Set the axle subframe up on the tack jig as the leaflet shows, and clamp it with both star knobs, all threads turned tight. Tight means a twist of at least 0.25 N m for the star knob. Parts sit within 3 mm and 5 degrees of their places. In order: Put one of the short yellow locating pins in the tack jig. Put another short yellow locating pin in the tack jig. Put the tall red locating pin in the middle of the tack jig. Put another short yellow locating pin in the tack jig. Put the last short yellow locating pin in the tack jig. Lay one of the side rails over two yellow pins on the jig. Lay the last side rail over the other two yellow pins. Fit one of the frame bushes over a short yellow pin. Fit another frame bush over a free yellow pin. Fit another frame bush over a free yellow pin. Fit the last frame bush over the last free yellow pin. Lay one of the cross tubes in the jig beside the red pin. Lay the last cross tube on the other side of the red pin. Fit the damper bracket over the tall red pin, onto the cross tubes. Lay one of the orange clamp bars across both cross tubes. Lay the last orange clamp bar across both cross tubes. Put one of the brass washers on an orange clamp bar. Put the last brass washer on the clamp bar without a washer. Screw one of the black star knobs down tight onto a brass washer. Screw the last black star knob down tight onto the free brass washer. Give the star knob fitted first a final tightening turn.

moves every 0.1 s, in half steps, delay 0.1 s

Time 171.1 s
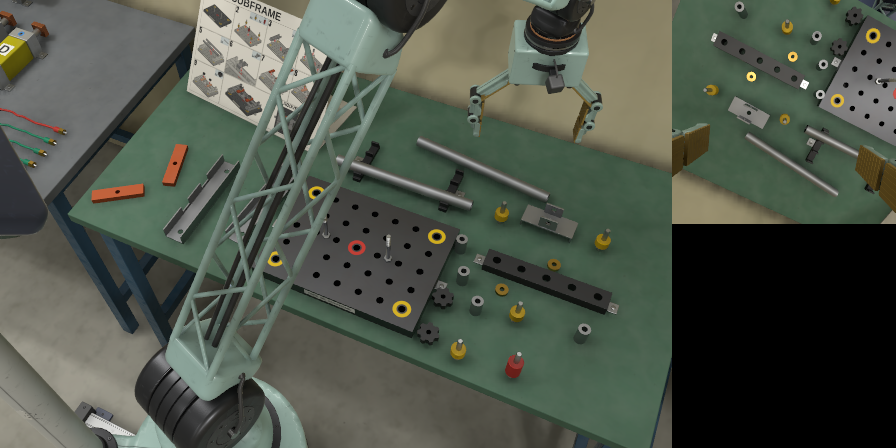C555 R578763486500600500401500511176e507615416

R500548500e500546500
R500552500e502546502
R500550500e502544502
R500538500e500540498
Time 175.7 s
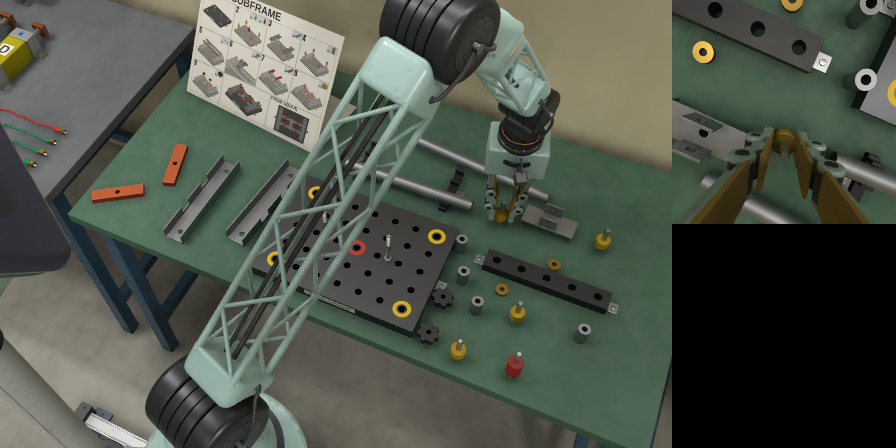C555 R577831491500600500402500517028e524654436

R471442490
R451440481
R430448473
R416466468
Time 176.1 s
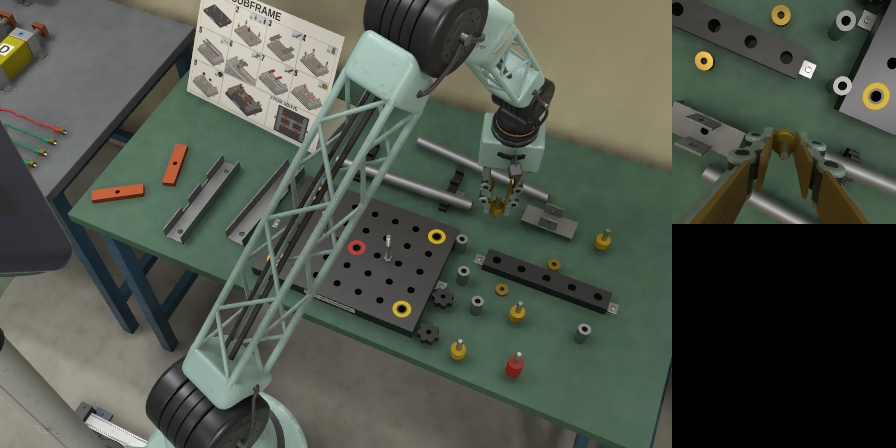C555 R571821488501600500401501517028e518647432

R407484464
R405494463
R411504466
R422512469
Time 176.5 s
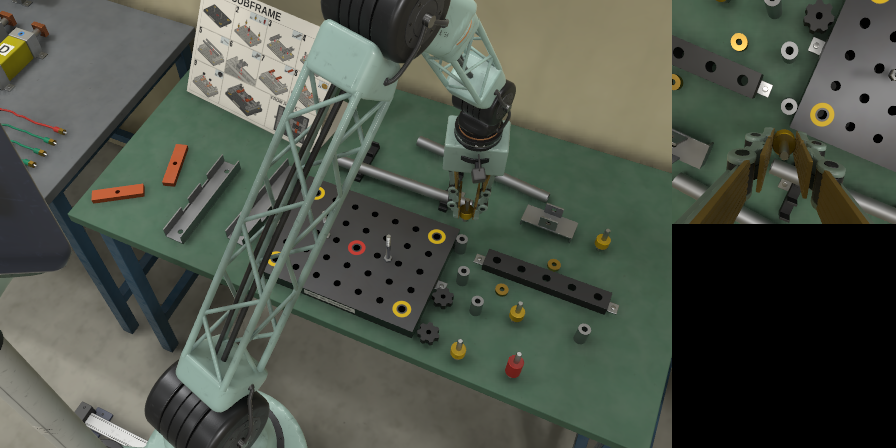C555 R552816481502600501402502517028e506636427

R446522478
R469524488
R488518497
hold
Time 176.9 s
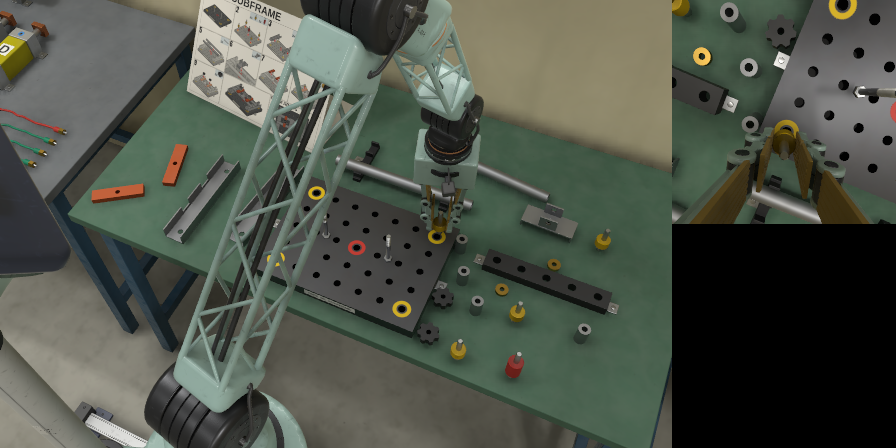C555 R540821476501600500402501517028e502635428

hold
hold
R500504498
R500508498
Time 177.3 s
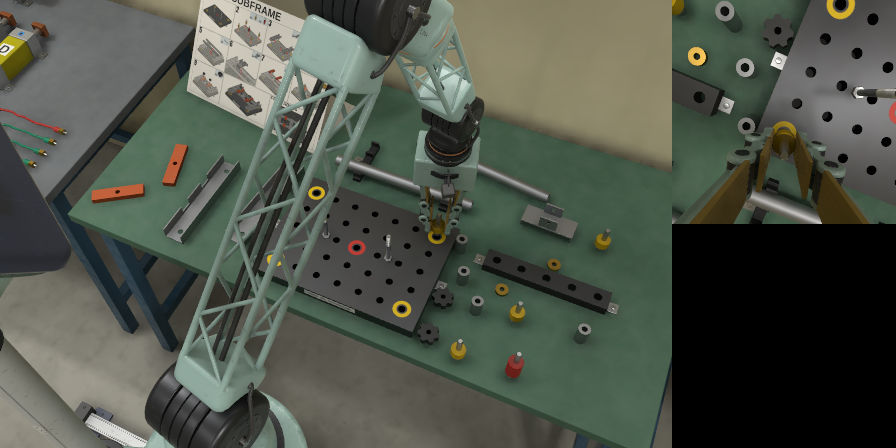C555 R540821476500600500401500517028e502635428

R502510500
R500510500
R500510500
R500512500
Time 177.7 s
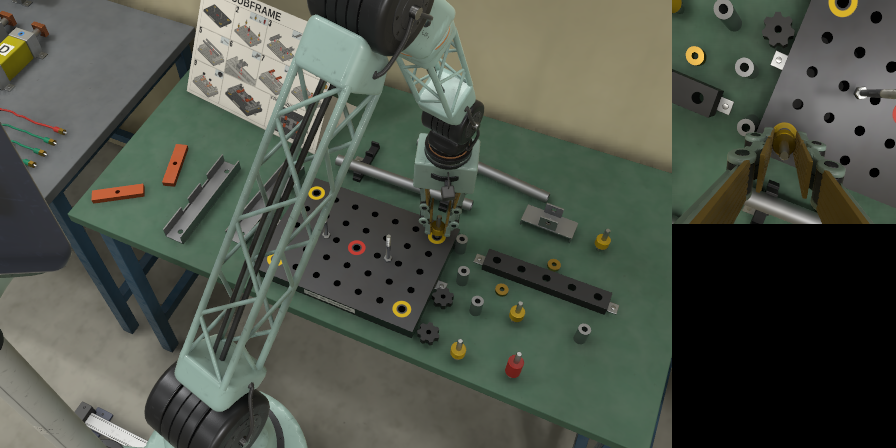C555 R540823476500600500401500517028e503636429

R500518500
R500524500
R500520500
R500512500
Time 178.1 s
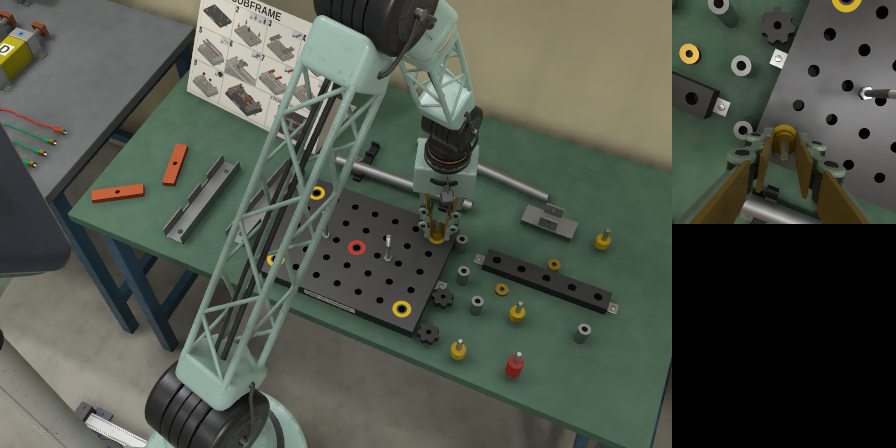C555 R540827476500600500401500517028e505639432

R500506500
hold
hold
R500504500500500500512
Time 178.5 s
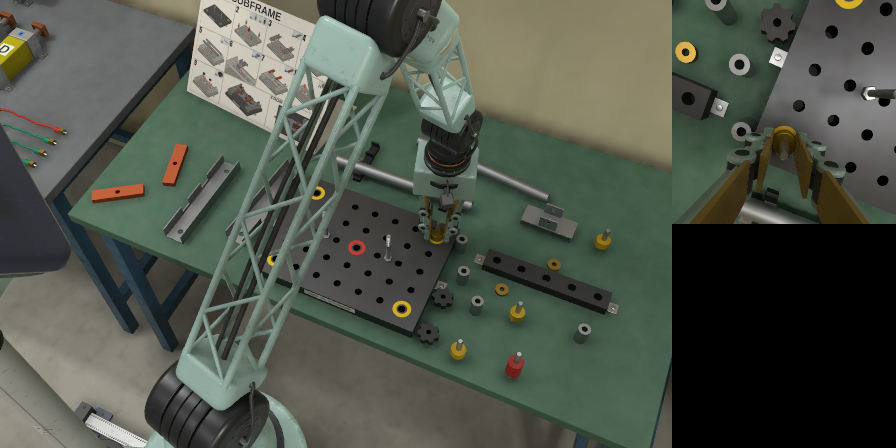C555 R540828476500600500402500517028e506639432

hold
hold
hold
hold
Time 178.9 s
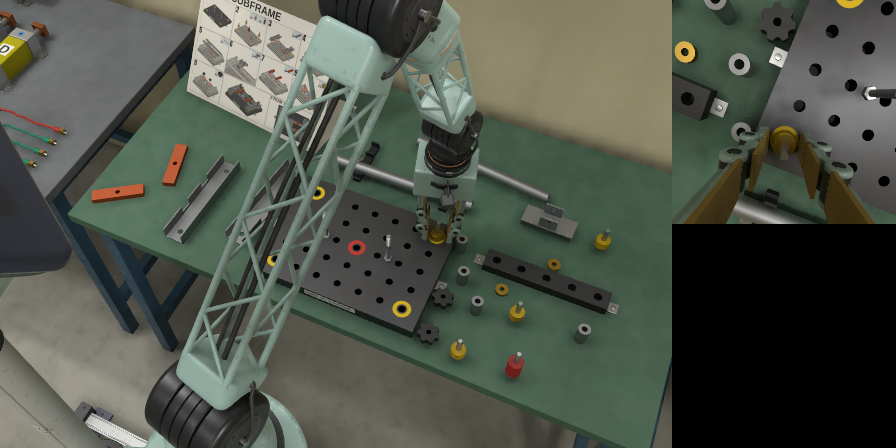C555 R540829476500600500402500517040e506640433

hold
R500480494
R501460484500498500514
R503444460500496500500
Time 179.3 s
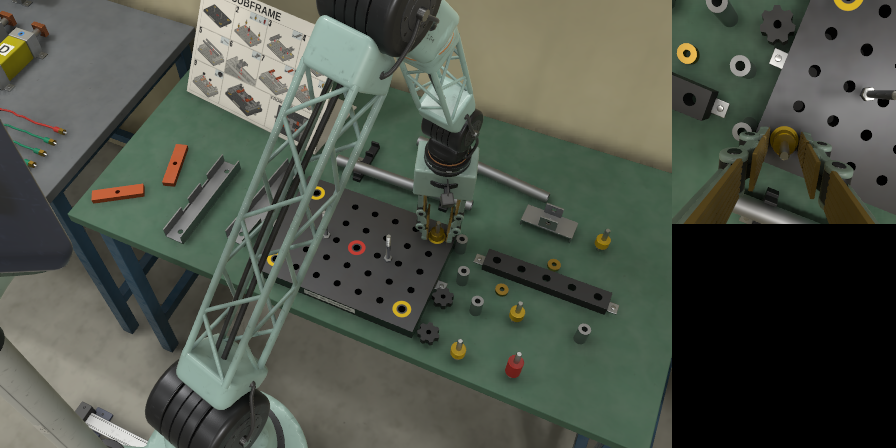C555 R540826475500600500401500517040e505639432

R505446435500492500500
R508454413500490500500
R509464401498490500500
R509476397498490502500
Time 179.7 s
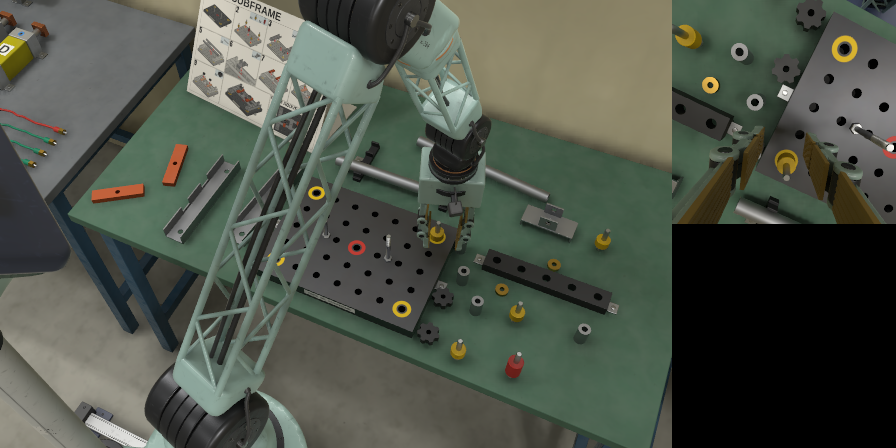C555 R541815460501600501401500511054e502629418

R507480395496488500500
R509486393496488500500
R509492395496490500500
R511494393496490500500
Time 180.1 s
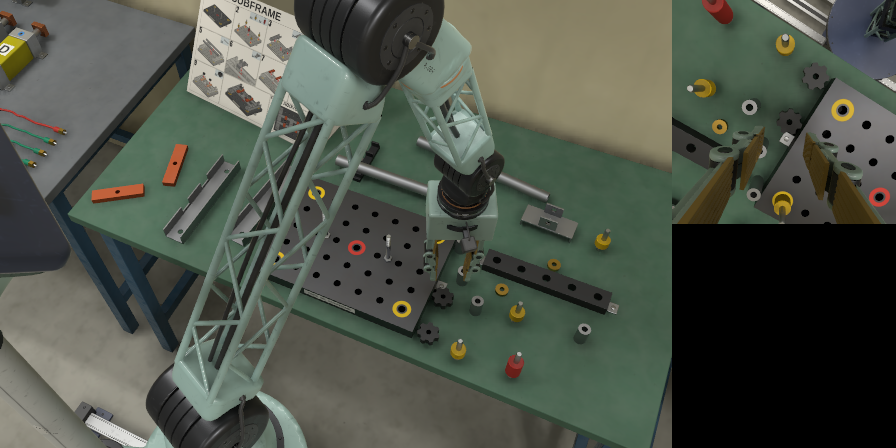C555 R543811435500600502400500502054e502621400

R509496393494488500500
R509498397494488500500
R507500405494490500500
R505502427496492498500
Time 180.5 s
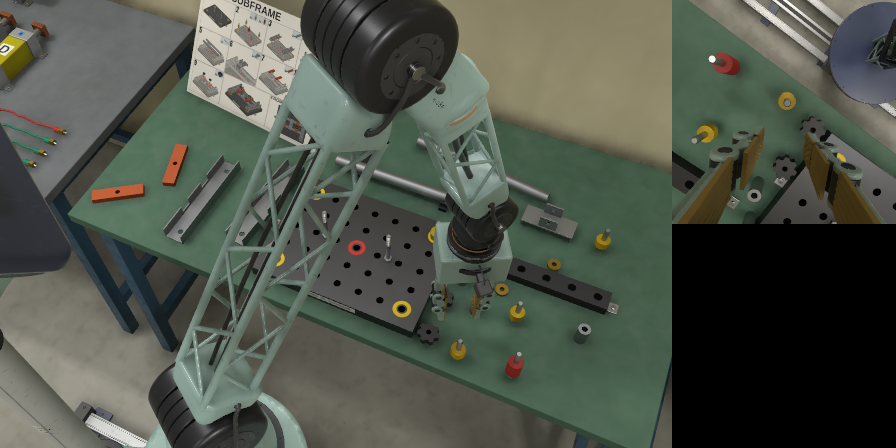C555 R545811416500600502400500494054e504619390

R504502450
R502500476494498500500
R501500492
hold
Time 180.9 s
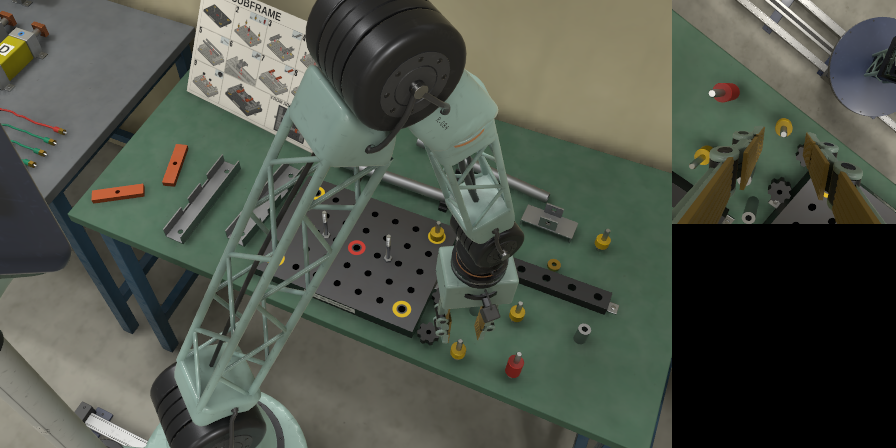C555 R546811407500600502400500491054e505617383

hold
R500518498
R500538498
R502560498
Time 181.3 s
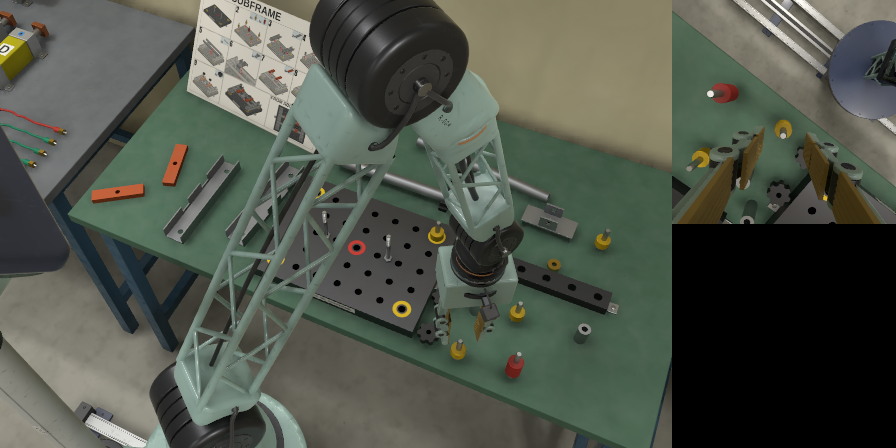C555 R545813407500600500400500491054e506618385

R500568498
R502560500
R500544500
R498532500
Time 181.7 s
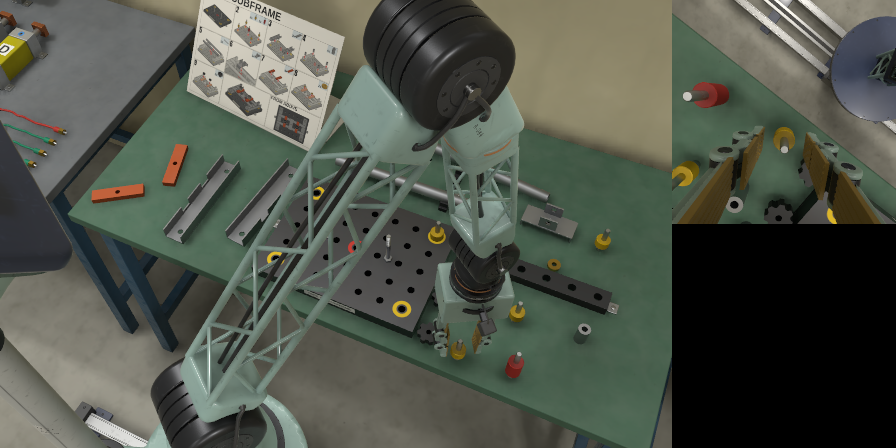C555 R546826406499600500400499491054e519627392

R500526500
R500516500
hold
hold
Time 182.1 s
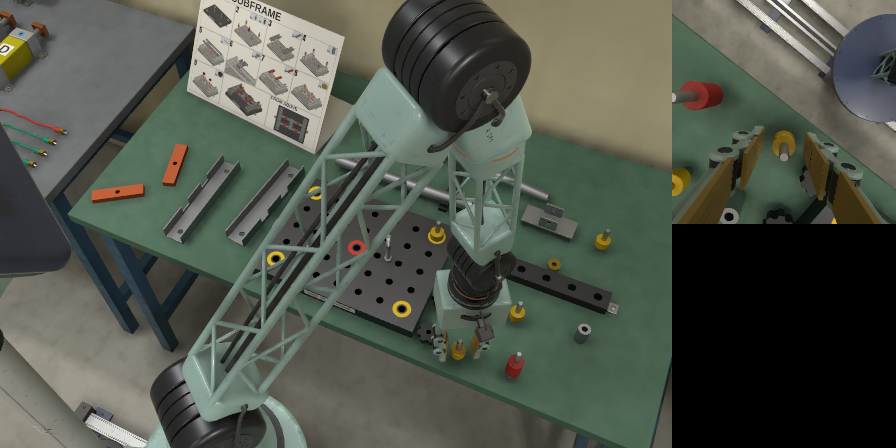C555 R546831406500600500400500491054e524631395

R500498498500500498464
hold
R500500500500500500500
hold
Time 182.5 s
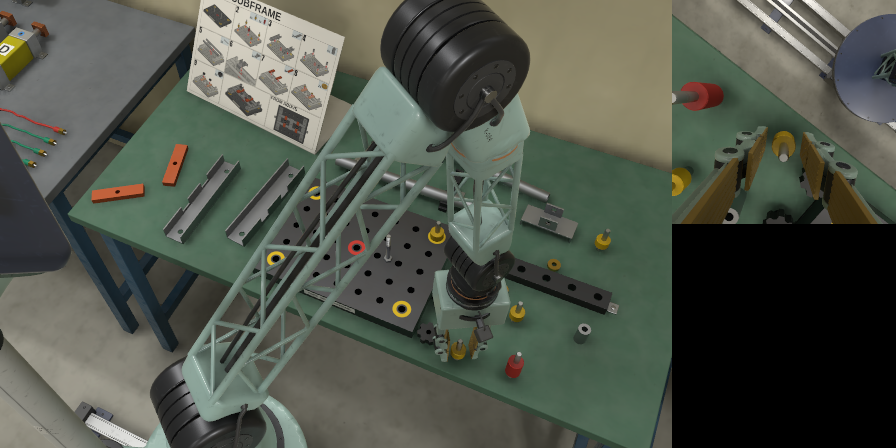C555 R546831406500600500400500491040e524631395

hold
hold
hold
hold
R496478502
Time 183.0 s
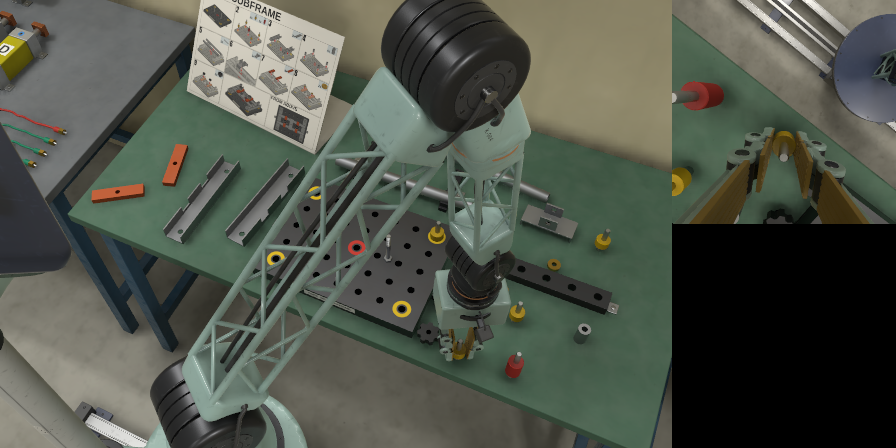C555 R546831406500600500400500491028e524631395

R489456509
R468442526
R447444548
R430458563
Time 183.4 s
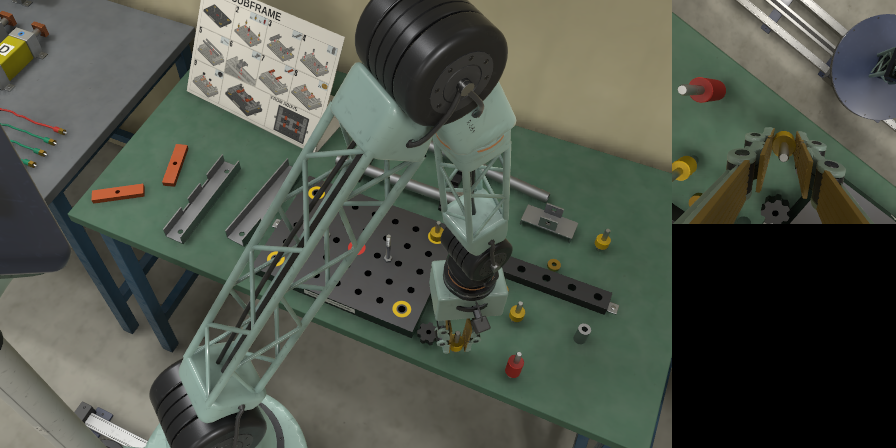C555 R543823409501600500400501491028e515625393

R421476570
R419496572
R424506565
R443516548
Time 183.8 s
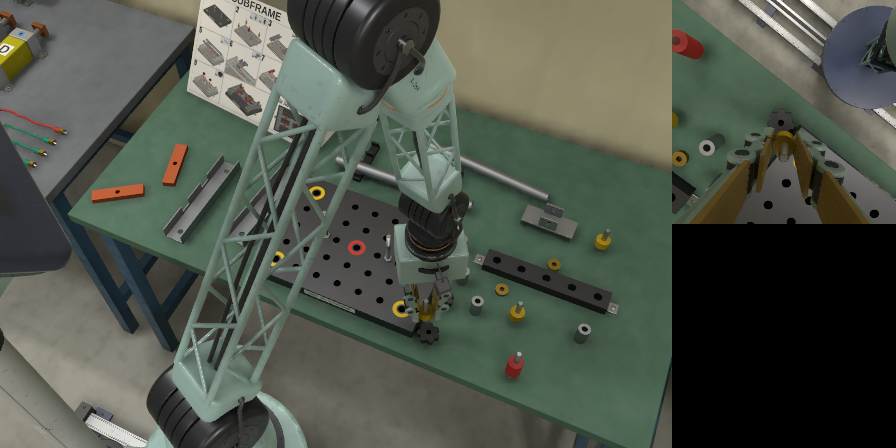C555 R527817423502600498400502491028e499620401

R466522530
R485516513
hold
R500500498
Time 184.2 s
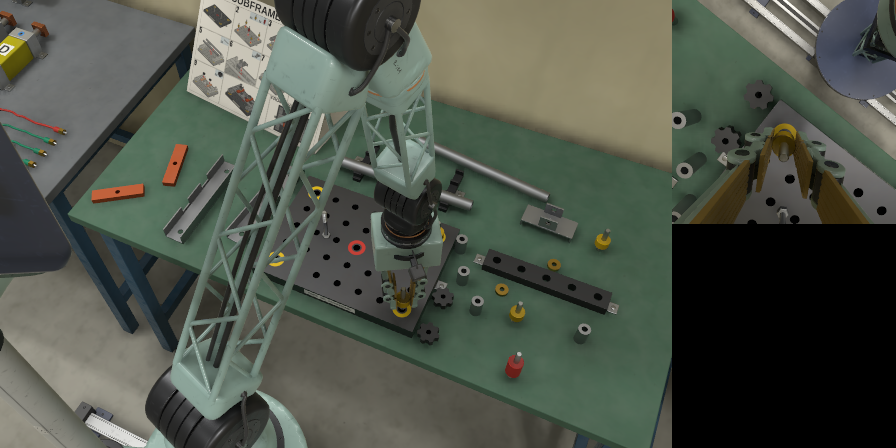C555 R519821430501600499400501491028e497622409

hold
hold
R500504502
R500508502
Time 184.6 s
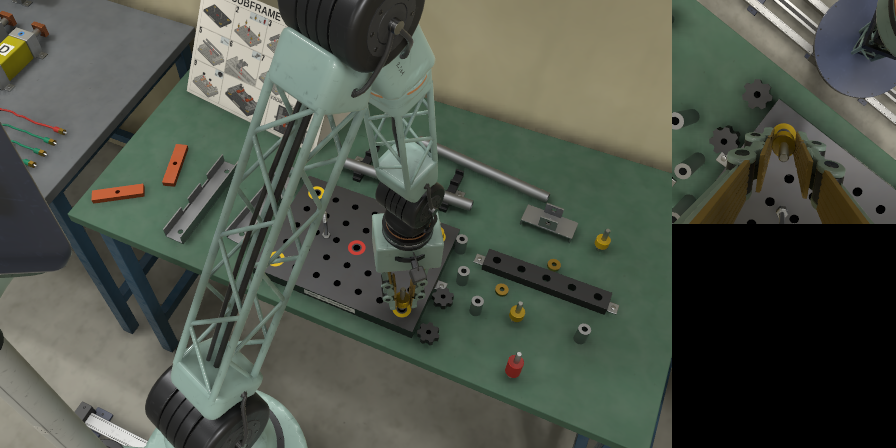C555 R519821430500600500400500491028e497622408

R500510500
R498508500
R498510500
R500512500
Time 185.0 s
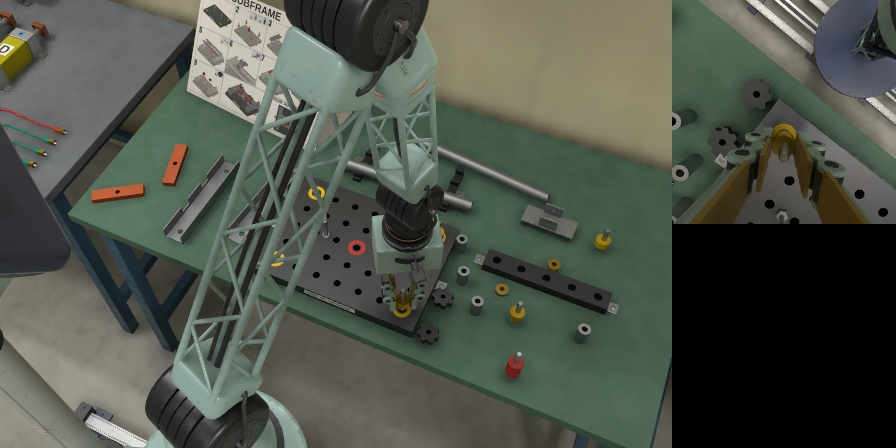C555 R518823430500600500400500491028e499624411

R500520498
R500526500
R500522500
R500512500
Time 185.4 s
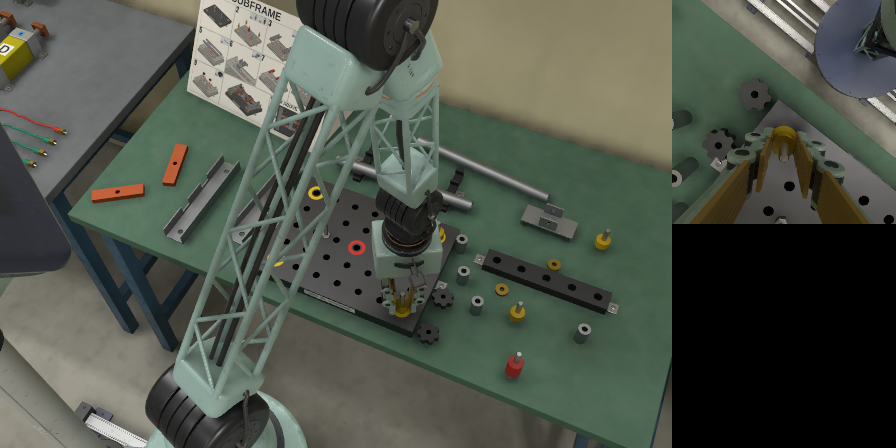C555 R518827430500600500400500491028e502627413

hold
hold
R500504500500500500512
hold
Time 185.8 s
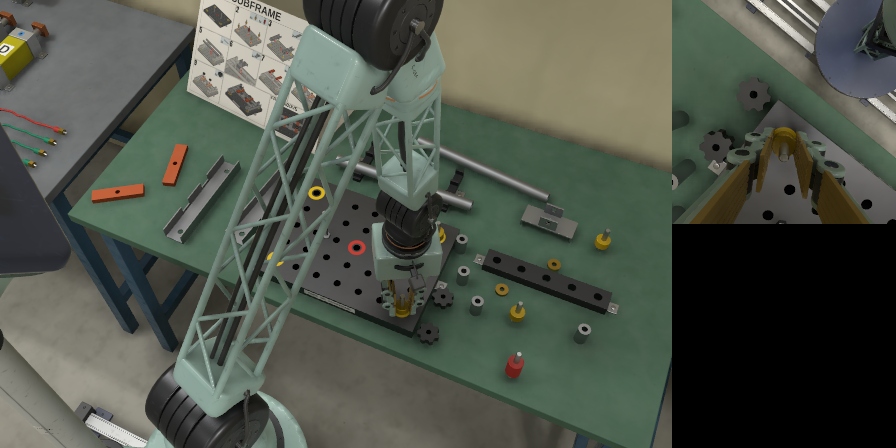C555 R518828430500600500400500491028e503628415

hold
hold
hold
hold
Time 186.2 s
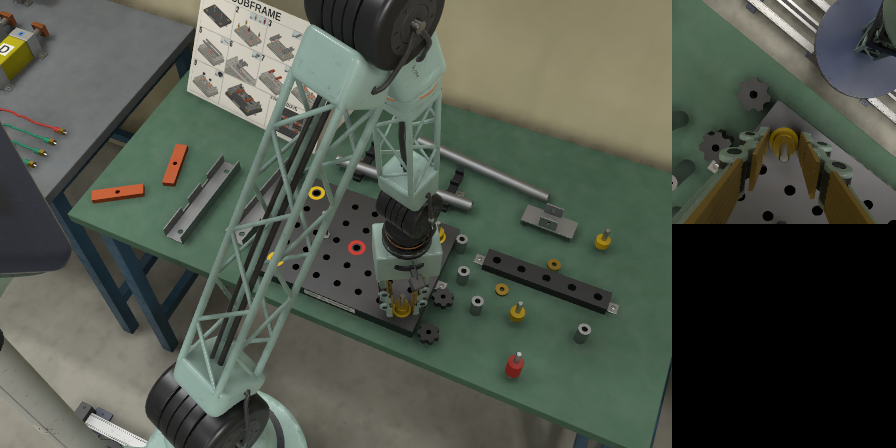C555 R518829430500600500400500491040e503628415

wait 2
R500480500
R502456498
R512428493
R525416486500500500514
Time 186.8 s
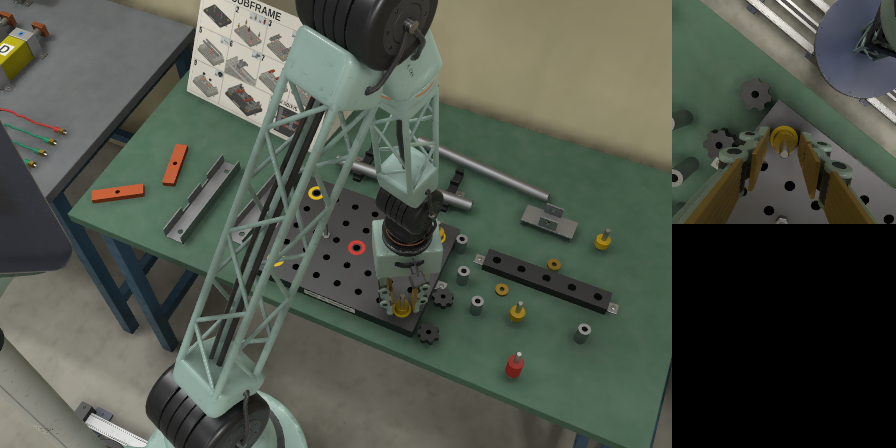C555 R519822430500600500400500491040e497622407

R546422471
R569440457
R587462448
R592476443
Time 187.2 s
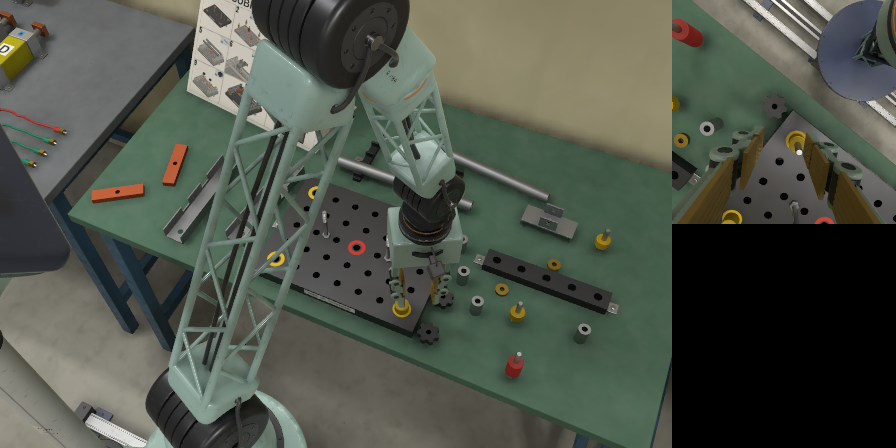C555 R528809424500600501400500491054e493615394

R594488441
R594496441
R594496439
R594498441
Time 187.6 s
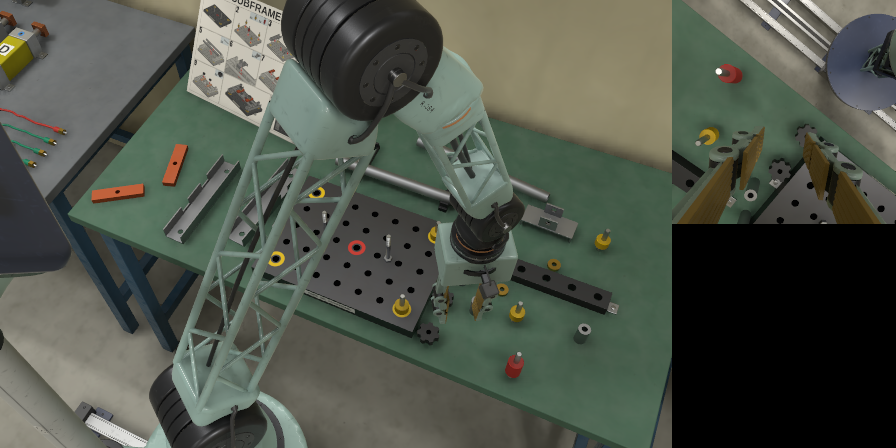C555 R547805413498600501400498491054e501616384

R590500442
R584502446
R567500457
R546500471
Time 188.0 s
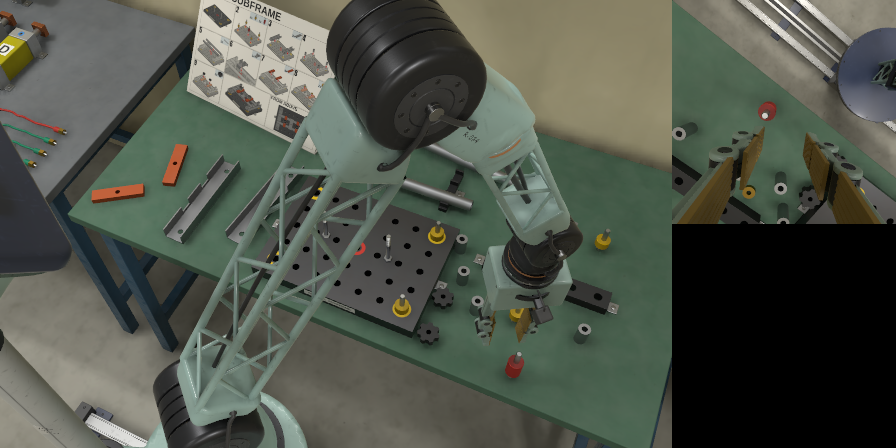C555 R566804401498600501400498491054e511619377

R523502484
hold
hold
hold
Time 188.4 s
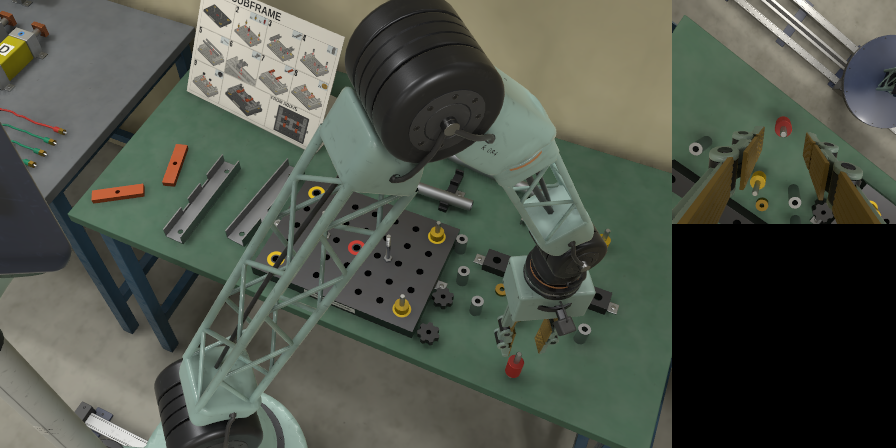C555 R572804397499600500400499491054e514620375

R500520500
R502542498
R502566498
R500574498
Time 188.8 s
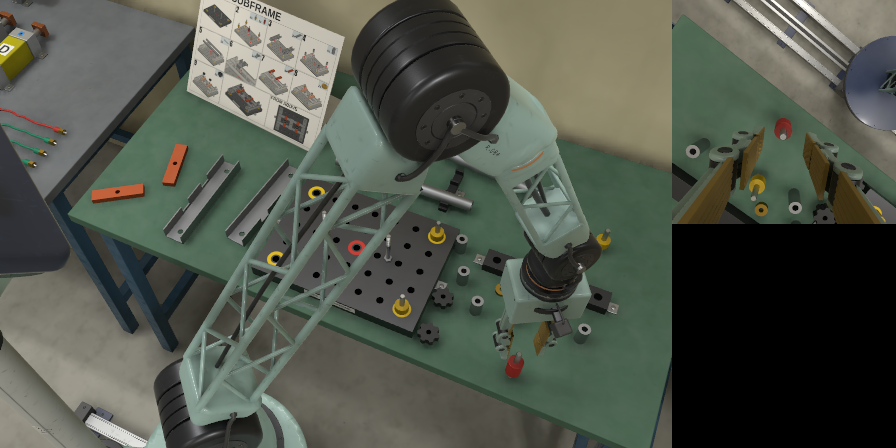C555 R572809397500600500400500491054e517622377

R500568500
R500554500
R500538500
R500530500
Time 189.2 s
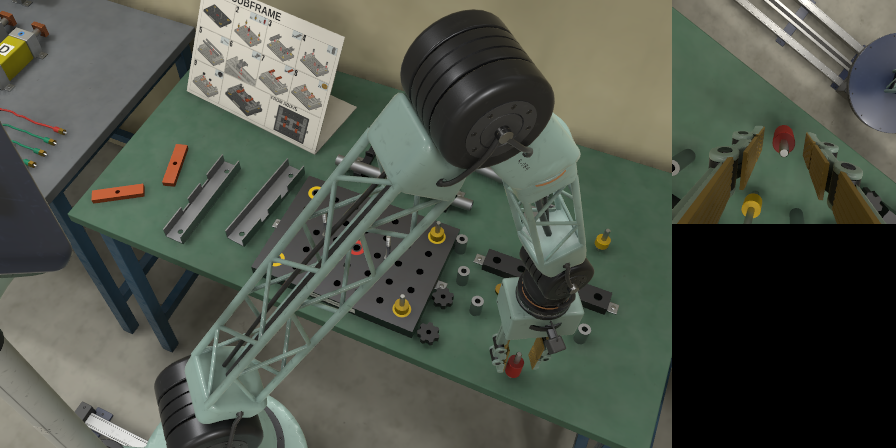C555 R572824397499600499400499491054e530631382

R500516500
R500504500
hold
R500500500500500500464
